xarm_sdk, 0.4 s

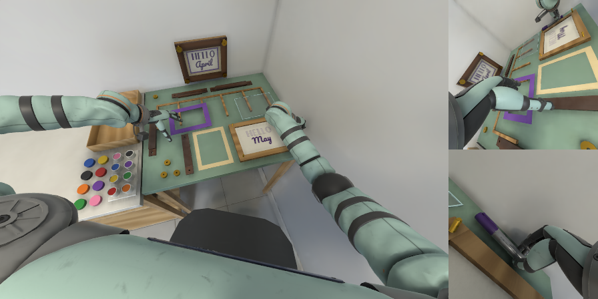R 592 -215 16, 9 -19 -98, 39 -90 21, 12, tips 13 26 104, 17 51 105, 3 51 106. L 421 288 128, 0 0 -100, -90 43 -1, 75, tips 47 -12 103, 19 -100 99, 3 -100 104. Base. Head 10 53. Camera 119 15 571, 50 11 -86, 18 -98 -2
right.set_servo_cartesian([591.9, -215.3, 15.8, 167.8, -0.2, 23.6])
right.set_gripper_position(129)
right.move_thumb(12.6, 26.3, 104.1)
right.move_index(17.1, 51.1, 105.4)
right.move_middle(2.9, 51.0, 105.6)
left.set_servo_cartesian([421.2, 287.9, 128.5, -179.7, 0.0, -115.6])
left.set_gripper_position(795)
left.move_thumb(46.7, -12.1, 103.0)
left.move_index(19.1, -100.0, 99.2)
left.move_middle(3.4, -100.2, 103.8)
base.move(0.0, 0.0, 0.0)
head.move(10.3, 53.4)

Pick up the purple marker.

right.set_servo_cartesian([591.9, -215.2, 15.3, 167.8, -0.2, 23.6])
right.set_gripper_position(0)
right.move_thumb(13.5, 38.7, 100.2)
right.move_index(16.8, 43.1, 102.9)
right.move_middle(3.5, 45.6, 103.0)
left.set_servo_cartesian([421.3, 287.9, 128.5, -179.7, 0.0, -115.6])
left.set_gripper_position(238)
left.move_thumb(49.1, -85.6, 63.5)
left.move_index(22.7, -118.6, 83.4)
left.move_middle(3.4, -124.8, 89.9)
base.move(0.0, 0.1, 0.0)
